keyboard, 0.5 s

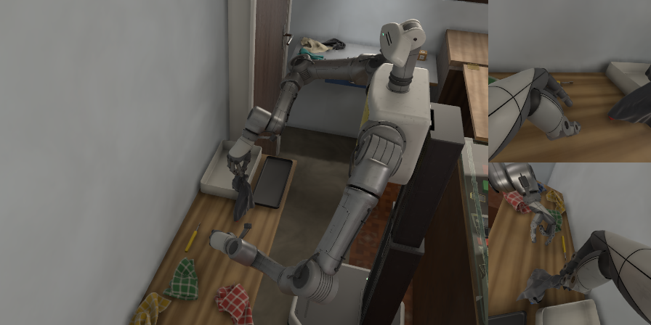R -2 1163 1263, 0 100 0, -73 0 -69, 0, tips 17 40 135, 25 53 135, 6 53 136, -11 51 132. L -55 1324 1083, 20 71 68, 96 0 -28, 20, tips 14 -26 134, 17 -75 136, 7 -47 80, -11 -44 71. Base. Camera 1371, 1 66 75, 100 -1 0

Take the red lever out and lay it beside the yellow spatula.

R> a3 r16 s10 thumb 0 0 1 L> x1
